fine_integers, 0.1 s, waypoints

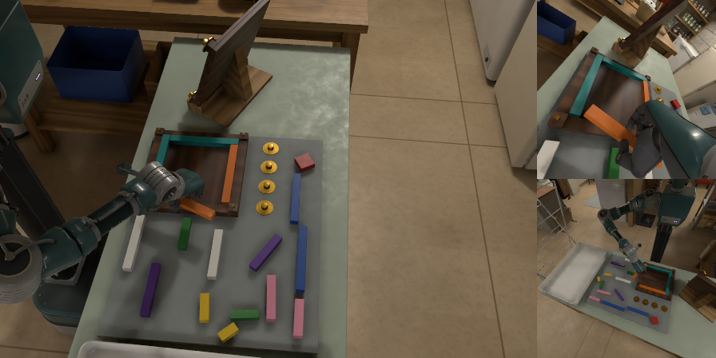R 446 -93 80, -6 -7 -100, 31 95 -9, 9, tips 18 30 107, 18 62 108, 6 45 63, -10 43 56, -22 41 51. Base. Camera 740 -774 1144, -6 59 -81, 99 10 -1
44600,-9293,7974,-4895,-30490,1228,856,1798,2983,10720,1777,6175,10822,650,4503,6289,-1001,4296,5598,-2170,4132,5123,0,0,0

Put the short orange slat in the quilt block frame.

44290,-4703,7006,-598,-30781,1312,0,1770,3855,10256,1933,5174,10319,651,4505,6280,-1013,4324,5572,-2109,4060,5129,-29,-21,-2
